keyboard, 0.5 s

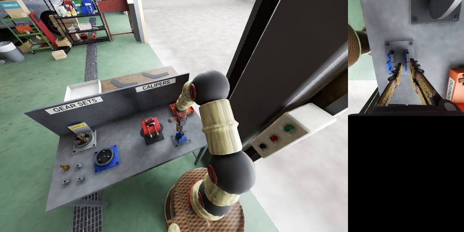R 51 837 502, 2 100 -5, -39 6 92, 23. Camera 927, 0 79 62, 100 0 0

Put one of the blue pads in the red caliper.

> x23
